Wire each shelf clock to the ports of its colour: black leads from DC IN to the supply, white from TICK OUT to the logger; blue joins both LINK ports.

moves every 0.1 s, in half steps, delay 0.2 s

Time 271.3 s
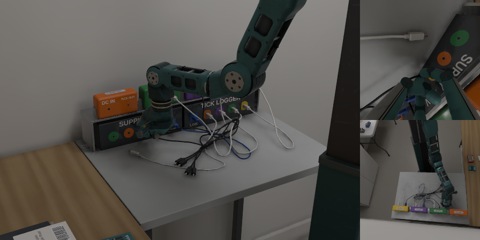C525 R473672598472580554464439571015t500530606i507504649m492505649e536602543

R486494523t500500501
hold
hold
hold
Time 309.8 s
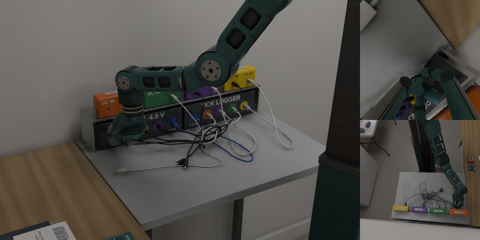C525 R452672586468582548454442567016t500529606i509505650m492505650e519595544

R489496511
R487496517t500500499
R483496521
R482494523m518490488
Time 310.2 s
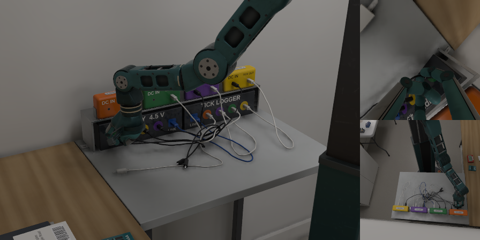C525 R451672586469582548454443568015t500529606i509505650m493504649e518594545

R480494523t500500501
R480494523m517490489
Rm518490488
hold
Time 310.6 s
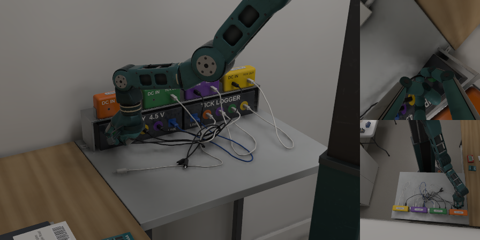C525 R451672587469582548453443568015t500529606i509505650m493504648e516592546

hold
hold
hold
hold
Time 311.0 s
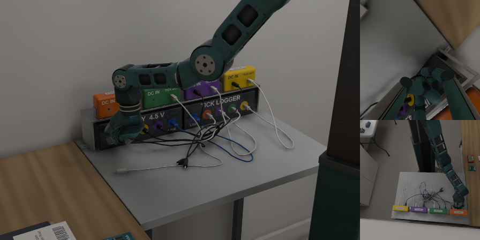C525 R451672587469582548453443568015t500529606i510506650m493504648e516592546

R489494511
R492494505
R496496498
R500496494
R502498494
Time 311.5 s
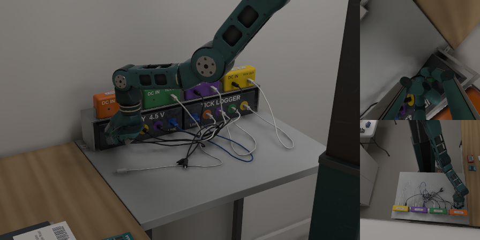C525 R451672587469582548454443568015t500529606i510506650m493504649e517593545

hold
hold
Ri497498496m502499496
Ri510506499m490506499
Rt500500499
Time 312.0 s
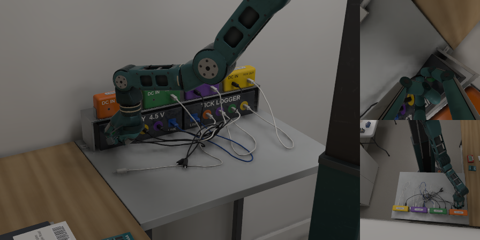C525 R451672587468581549454442567016t500529606i510506650m492504649e518594544

Ri510506498m490506498
Ri508504501m490506501
Rt500500501i502501503m496502503
Ri499500504m499500504
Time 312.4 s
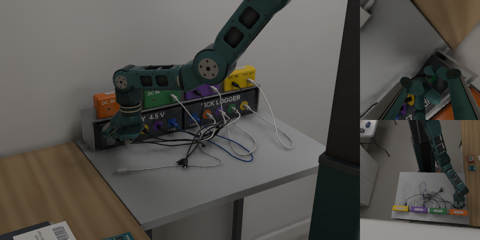C525 R451671586468581548454442567030t500529605i519511648m483510647e518594544

Rm502499504
hold
Rm502499501
hold
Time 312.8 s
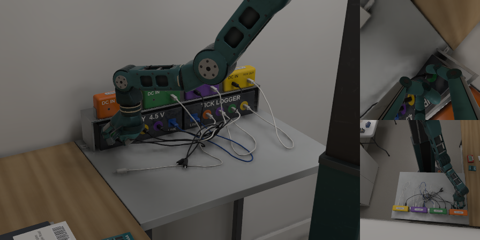C525 R451672586468581548454442567033t500529606i520512652m480512652e518594544

hold
R505482490498506500500
R512464477498508500500
R526458468498496500500
R538466465500478500500
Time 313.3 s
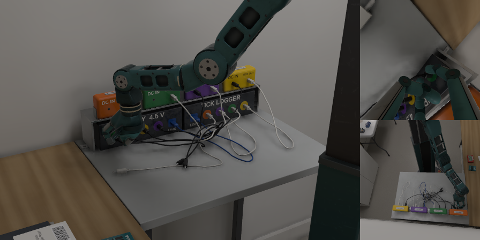C525 R451670586469582549455442568032t500529606i519511652m481511652e519595544

R546478467500460500500t500501500
R548488471500448500500
R550494475500442500500
R548496475500442500500
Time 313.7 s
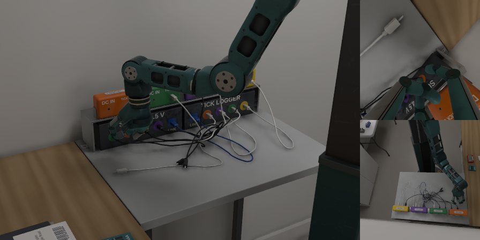C525 R458663579463582543446443562032t500529606i519511652m481511652e530601538

R548498475500442500500
R547498477500442500500
R545500481500442500500
R541502485502442500500
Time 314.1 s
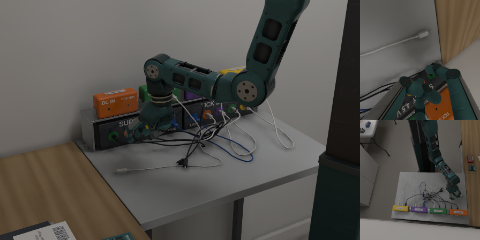C525 R467662573448582524426443535032t500530606i519511652m481511652e543605534

R540504491502442500500
R540504493500442500500
R538504495500442500500
R538506493500442500500
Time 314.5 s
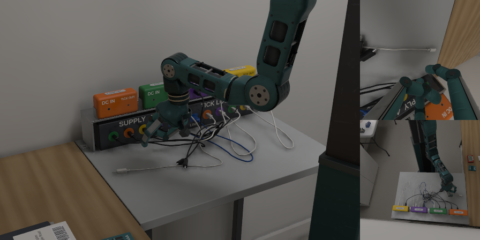C525 R477662569443582498418442498032t500530606i519511652m481511652e551607532

R538506493500442500500
R538504493500442500500
R536504498502442500500
R536506500502442498500
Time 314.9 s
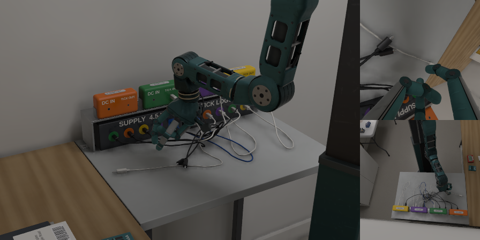C525 R485663567448582475426442465032t500530606i519511652m481511652e552607532

R532508506502442498500
R529510510500442498500
R525512516500442500500
R523514520502442500500
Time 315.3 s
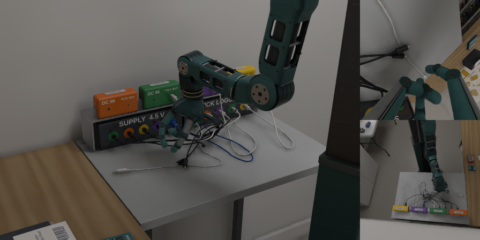C525 R493665567463582457446443438032t500530606i519511652m481511652e551606534

R521514521502442500500
R519512519502446500500
R517510515502458500500
R513506511502470500500
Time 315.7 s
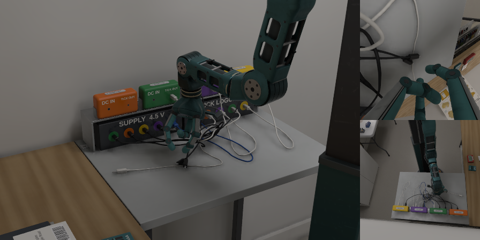C525 R498668570484582446476443421032t500530606i519511652m481511652e547605539

R506504506502484500500
R502500502
R500500500500500500500
hold
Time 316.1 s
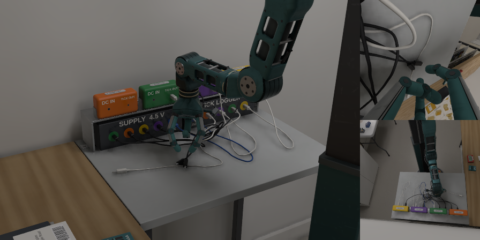C525 R501669572494583444491444418032t500530606i519511652m481511652e546605541

hold
hold
R503512484504500500500
R506526472508500497500
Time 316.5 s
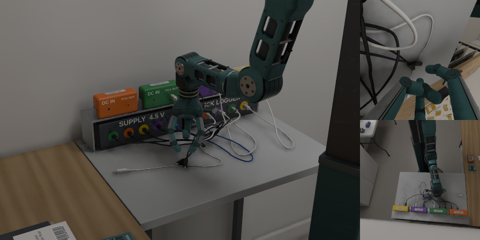C525 R501669572494583444491444418032t500530606i519511652m481511652e546605541

R506536470508502497500
R503536482506502500500
R502532494
R498526504
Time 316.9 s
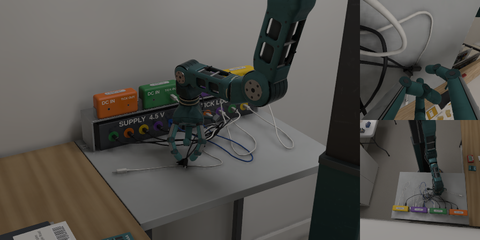C525 R502674568494585448490448415032t500530606i519511652m481511652e549606537

R495514514
R493506518
R499500518
R505500516502500500500
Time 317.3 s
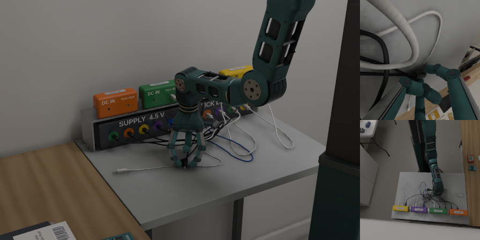C525 R501679569494585448490448415032t500530606i519511652m481511652e548606537

R505500510
hold
R500500502
hold
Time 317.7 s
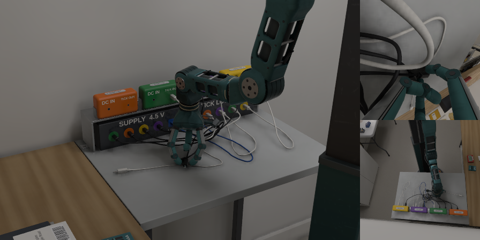C525 R502679572494586449490449415033t500530606i519511652m481511653e547605539

Rm502499499
hold
Rm503498499
Rm501499500
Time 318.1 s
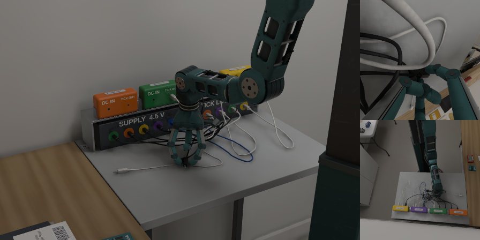C525 R502679572494586449490449415033t500530606i519511652m481511652e547605539

Rm500500501
Rm499500500
Ri486492497m516491494
Ri485491496
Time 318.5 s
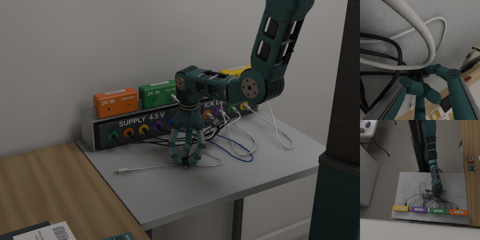C525 R502679572494586449490449415032t500530606i519511652m482510653e547605539

Ri485491495m516491494
R502500500i483490492m516491493
Ri483490491m517490492
hold
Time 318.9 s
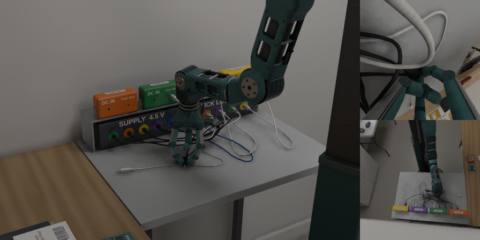C525 R501679572494586449490449415021t500530606i512507652m488507652e547605539

Rm517490490
hold
hold
hold
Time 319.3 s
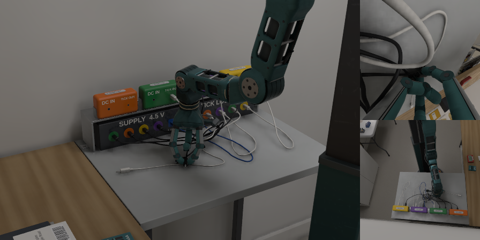C525 R501678572494586449490449415021t500530606i511507652m488507652e547605539

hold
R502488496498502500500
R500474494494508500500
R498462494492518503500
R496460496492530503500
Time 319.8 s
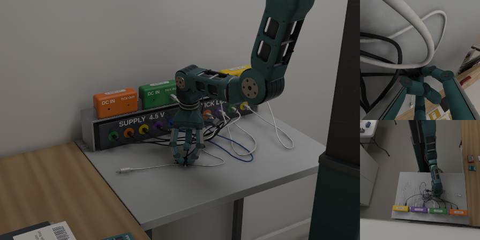C525 R502677571493585448489448415021t500530606i511507652m489507652e548606539

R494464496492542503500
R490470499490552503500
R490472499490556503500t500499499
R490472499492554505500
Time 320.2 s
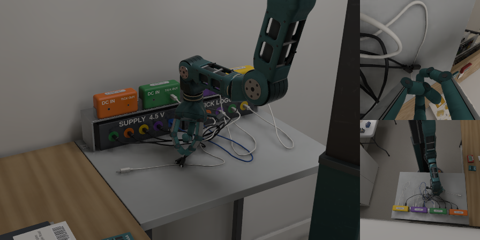C525 R500669570479582447470443423012t500530606i506503650m494503649e550606537

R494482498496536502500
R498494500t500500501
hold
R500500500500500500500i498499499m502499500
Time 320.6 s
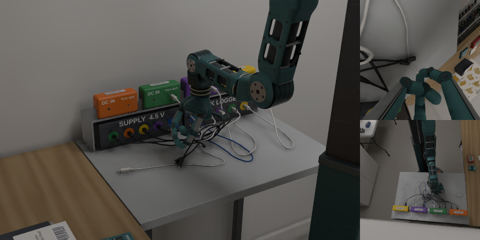C525 R498664570461580453449439439011t500529605i506503650m494503649e552607535

Ri511506503m488507503
hold
R500500500
Rt500500499
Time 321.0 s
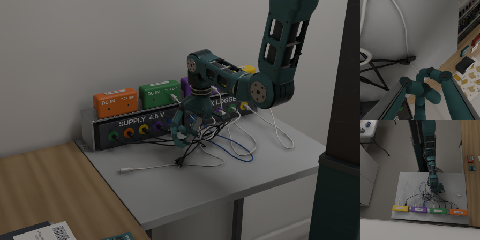C525 R498664570461580454449439439018t500529607i510506651m490506651e552607535

hold
hold
hold
hold
Rt500500501
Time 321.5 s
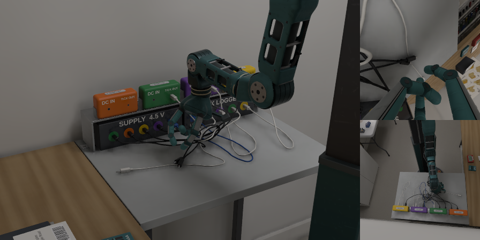C525 R498664570461580454449439439029t500529606i517510653m483510652e552607535

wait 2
R498506498502488498500
R496510498504476498500
R494514496506466496500
R496516496506462496500
R496516494508462495500
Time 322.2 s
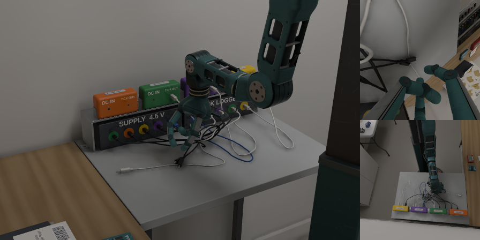C525 R498666570466581452454441434029t500529606i517510653m483510652e551606536

R494514496508462497500
R494516494508462497500
R496516494508462497500
R496514496508466499500
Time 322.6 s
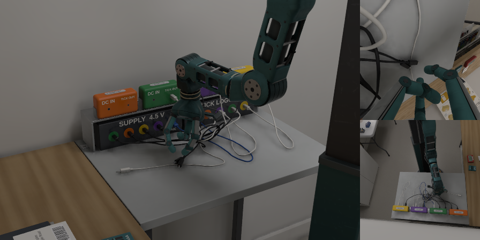C525 R497669569482584448472445421029t500529607i517510653m483510652e548606538

R496510496506474500500
R498506498502486500500
hold
hold
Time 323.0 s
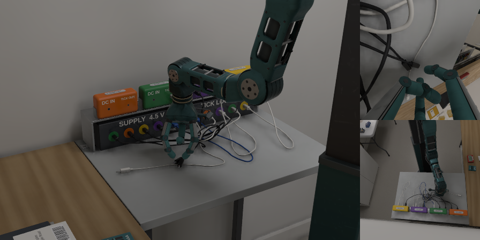C525 R496672568496586450492450414029t500529606i517510653m483510652e546605538

hold
hold
R502502500502504500500
R502506500502508500500
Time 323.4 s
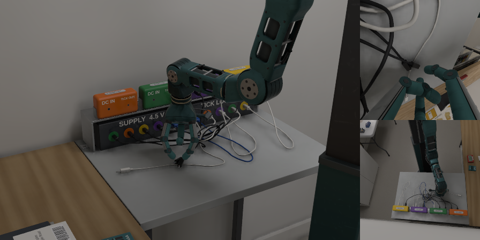C525 R496672568497586450494450414029t500529606i517510653m483510652e546605538

R502508500500510500500
R502508500500512500500
R502506500500512500500
R502506500500510500500
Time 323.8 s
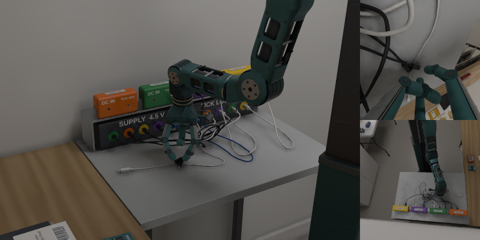C525 R497673568494587450489450414029t500529606i517510653m483510652e546605538

R502508500500510502500
R502508498500510502500
R502508498500510500500
R502506500500510500500
